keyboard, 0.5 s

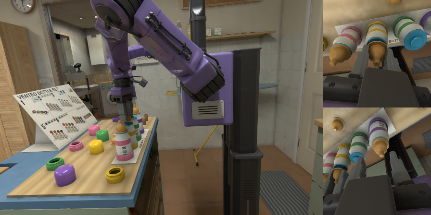R -165 152 879, 21 97 -12, 48 0 88, 49. L -157 196 717, 0 100 0, 42 0 91, 33. Base. Camera 344, -2 23 97, 100 8 0

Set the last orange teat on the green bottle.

L> f8 q1 z14
